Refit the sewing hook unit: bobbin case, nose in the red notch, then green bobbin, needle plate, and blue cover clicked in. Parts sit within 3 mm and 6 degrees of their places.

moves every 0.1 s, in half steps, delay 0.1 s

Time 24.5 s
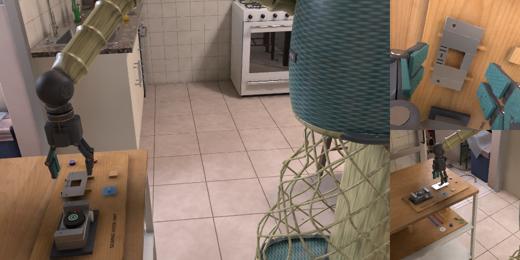C528 R413632456500600500599500512078e473515542

hold
hold
R500514497500500500493e500504489
R499530499
R499538499
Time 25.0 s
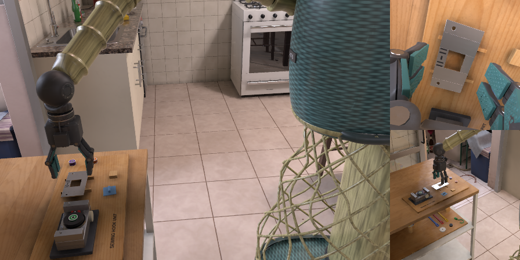C528 R413633456500600500599500512075e473515542

R500536500
R500526500
R500514500
R501508499
R501506499
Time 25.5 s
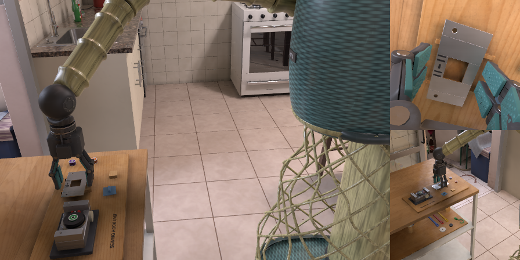C528 R413641456500600500599500512071e472520540

hold
hold
R500500500500500500480
hold
hold
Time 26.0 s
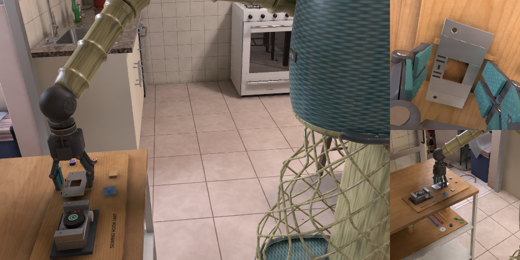C528 R413642456500600500599500512067e472521540

hold
hold
hold
R501482501
R503462500
R500440497
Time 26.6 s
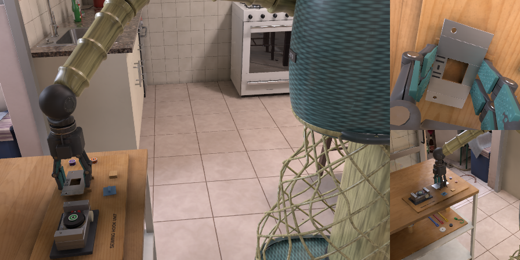C528 R413640456500600500599500512057e472520540

R503430491
R508442474
R512464453
R518484429
R525494410
